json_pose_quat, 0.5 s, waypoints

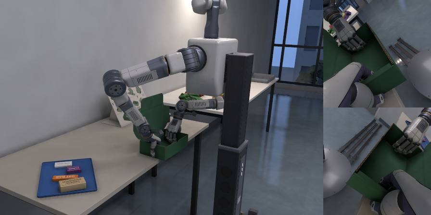R 283 -130 799, 0 -17 -99, 5 98 -17, 9, tips 16 36 123, 21 59 124, 4 60 124, -12 60 121, -27 65 109. L 289 115 796, 0 2 -100, 2 100 2, 7, tips 16 -33 124, 21 -54 124, 4 -58 124, -13 -55 122, -28 -68 109. Base. Camera -541 1512 1509, 48 -84 -26, -86 -50 3
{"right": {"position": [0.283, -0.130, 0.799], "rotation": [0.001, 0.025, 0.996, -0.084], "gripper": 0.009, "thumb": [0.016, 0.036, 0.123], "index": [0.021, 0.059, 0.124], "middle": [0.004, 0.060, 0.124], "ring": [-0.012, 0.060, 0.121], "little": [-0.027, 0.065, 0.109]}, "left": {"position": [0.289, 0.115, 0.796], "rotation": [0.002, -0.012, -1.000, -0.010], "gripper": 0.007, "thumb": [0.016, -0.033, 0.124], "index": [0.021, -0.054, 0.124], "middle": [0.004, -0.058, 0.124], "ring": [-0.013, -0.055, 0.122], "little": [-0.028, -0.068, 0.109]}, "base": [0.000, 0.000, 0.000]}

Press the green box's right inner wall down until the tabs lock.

{"right": {"position": [0.283, -0.130, 0.798], "rotation": [0.001, 0.025, 0.998, -0.059], "gripper": 0.000, "thumb": [0.020, 0.069, 0.106], "index": [0.020, 0.038, 0.116], "middle": [0.004, 0.052, 0.121], "ring": [-0.012, 0.057, 0.120], "little": [-0.027, 0.061, 0.109]}, "left": {"position": [0.289, 0.118, 0.789], "rotation": [0.000, -0.009, -1.000, -0.016], "gripper": 0.000, "thumb": [0.019, -0.042, 0.122], "index": [0.020, -0.053, 0.124], "ring": [-0.013, -0.053, 0.122], "little": [-0.028, -0.067, 0.109]}}
